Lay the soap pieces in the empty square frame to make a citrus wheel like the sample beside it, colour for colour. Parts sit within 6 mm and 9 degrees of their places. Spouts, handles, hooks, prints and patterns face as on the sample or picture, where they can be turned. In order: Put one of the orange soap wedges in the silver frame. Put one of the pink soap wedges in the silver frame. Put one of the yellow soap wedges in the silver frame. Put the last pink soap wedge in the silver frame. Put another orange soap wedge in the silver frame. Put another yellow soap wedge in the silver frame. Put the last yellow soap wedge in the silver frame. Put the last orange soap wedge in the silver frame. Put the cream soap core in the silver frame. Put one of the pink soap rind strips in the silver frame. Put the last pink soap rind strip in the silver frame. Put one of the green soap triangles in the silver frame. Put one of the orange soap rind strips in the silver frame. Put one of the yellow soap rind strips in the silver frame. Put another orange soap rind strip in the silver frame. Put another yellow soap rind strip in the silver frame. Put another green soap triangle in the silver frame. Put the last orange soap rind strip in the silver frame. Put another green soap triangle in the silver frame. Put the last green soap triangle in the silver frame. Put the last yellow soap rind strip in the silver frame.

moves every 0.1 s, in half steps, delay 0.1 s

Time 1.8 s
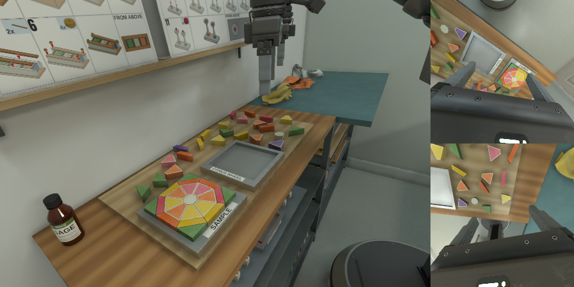C528 R561543476500600500530500595110e618462499 L527537374500600500470500404110e559458321

hold
B501500496
B502500486
B505500472
R502500504 L500500504 B507500459
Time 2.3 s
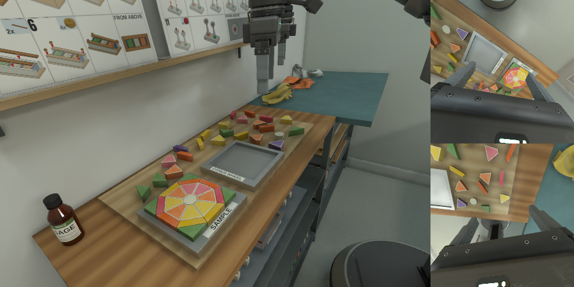C528 R564543478500600500532500595110e619462500 L526537377500600500468500405110e558458323

R502502508 B509500448
L501500506 B511499438
B513499431
B513499427
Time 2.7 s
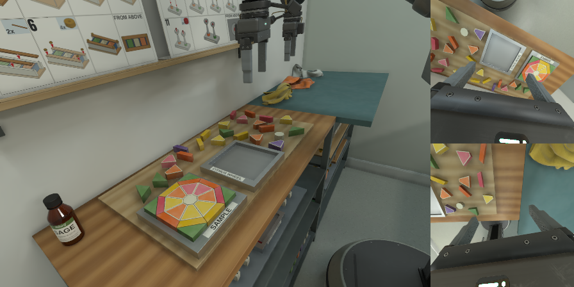C528 R576543494500600500545500589110e635462508 L525537400500600500455500411110e548458342

R503500501 L501500502 B513499426
B513499426
B513499428
B512499435
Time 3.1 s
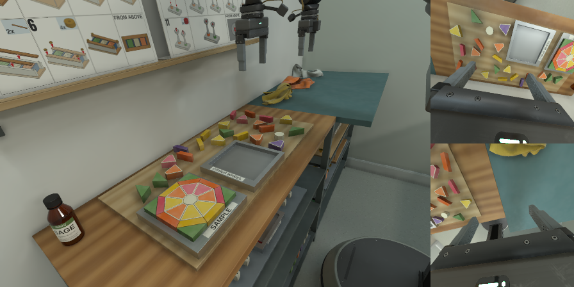C528 R603543518500600500566500575110e661462516 L530537439500600500434500425110e538458373

R499498498 B510499445
B508500455
L499498494 B506500467
R498498496 B504500480
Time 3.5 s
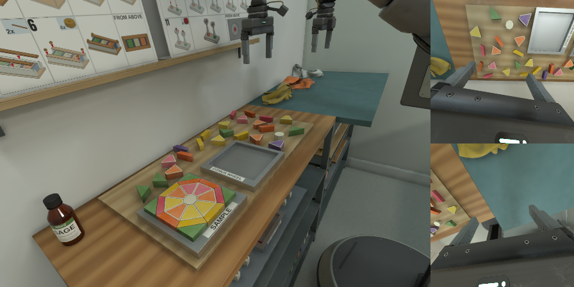C528 R621543528500600500576500565110e681462517 L537537461500600500424500435110e536458398

R496500497 L498500496
R496500497 L496500497
hold
hold
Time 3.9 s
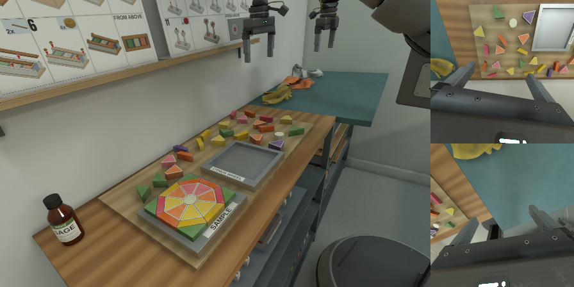C528 R625543530500600500578500562110e685462517 L539537465500600500422500438110e536458403

L502500499
hold
hold
hold
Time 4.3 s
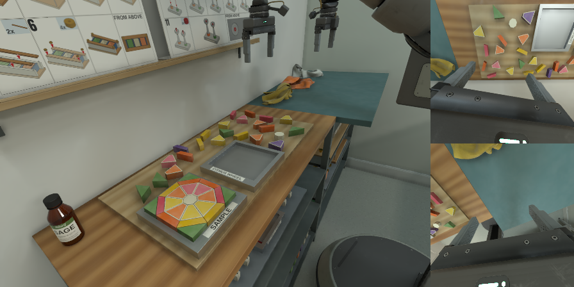C528 R625543530500600500578500562110e685462517 L539537465500600500422500438110e536458403

L500528500500500500460
L499558503500500500460
L499588507500498500460
L497606508500498500460
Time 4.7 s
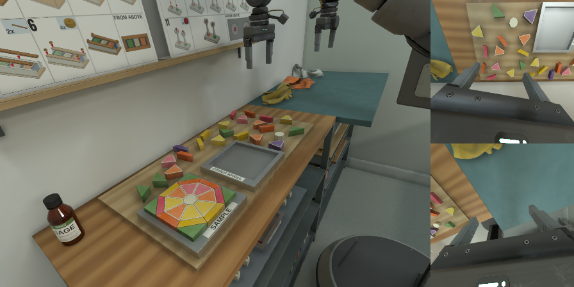C528 R625543529500600500578500562110e685462517 L539545465500600500422500438086e534462404

L497614508500498500500e477564525
L499614507e482564525
L501614506502498499500e484570526
L499610507e480586522
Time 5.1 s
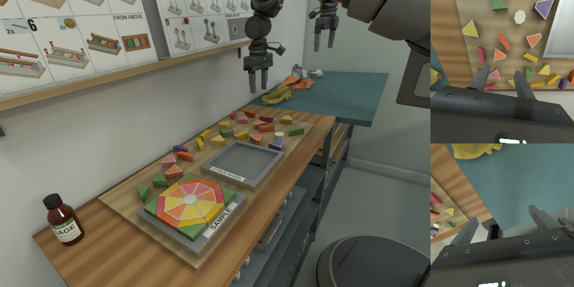C528 R625543529500600500578500562110e685462517 L539569467500600499423500436053e529475410

L499604507500498500500e483586520
L498596505e490580521
L498574505501498502500e493564513
L500548504e495550507
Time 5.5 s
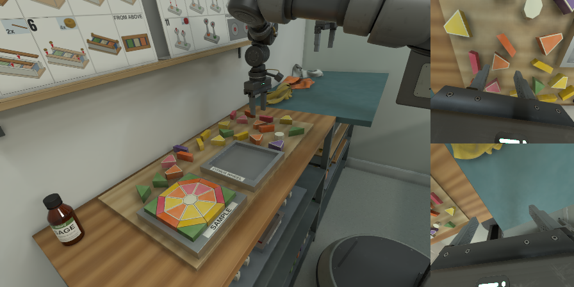C528 R625543530500600500578500562110e685462517 L539590468500600499424500435053e526492414

L501524502e496528502
L502510499e498514501
hold
hold
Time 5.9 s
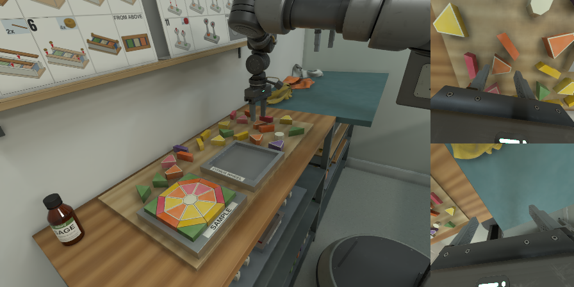C528 R625543529500600500578500562110e685463517 L539595469500600500424500435053e525500415

hold
hold
L500520500
L501536502
L501534502
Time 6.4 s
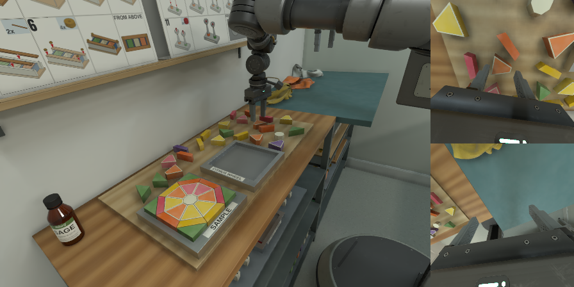C528 R625543529500600500578500562110e685462517 L539597469500600500424500435053e525501415

L501518502
L502508499
hold
L500500500
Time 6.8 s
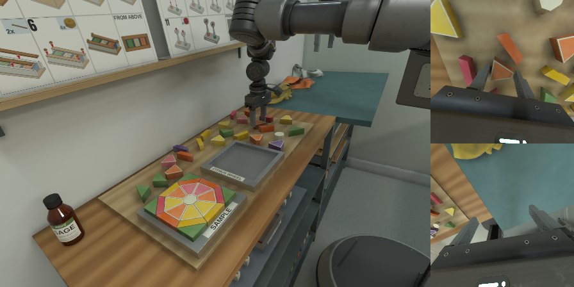C528 R625543530500600500578500562110e685462517 L539602469500600500424500435053e525504416

L500500500500500500488
hold
L500500500
hold
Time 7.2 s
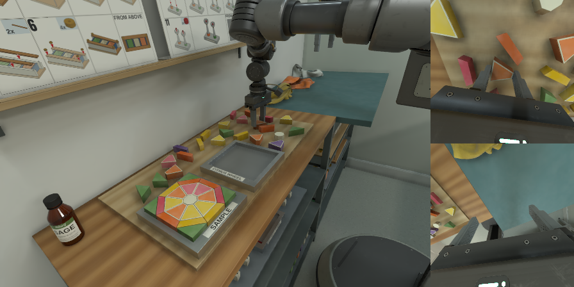C528 R625543530500600500578500562110e685462517 L539602469500600500424500435045e525504416

hold
hold
L500488500
L500476500
L500462500
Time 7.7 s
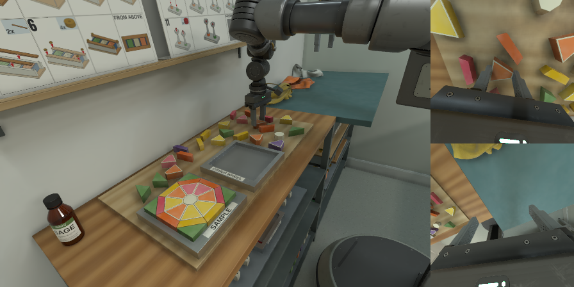C528 R625543530500600500578500562110e685462517 L539600469500600500424500435044e525504416

L499452494500504500500
L493454477500520500500e487460475
L486468455500538500500e476462458
L480482431499556498500e465470441
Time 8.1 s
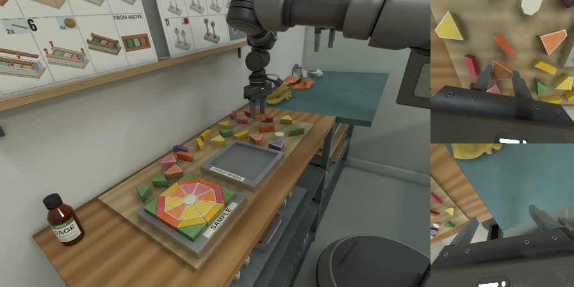C528 R625543530500600500578500562110e685462517 L538591466500600500418500443044e524498413

L475494416499568498500e459478429
L473500408500574500500e461478425
L473500408500574500500
L475500407500576500500
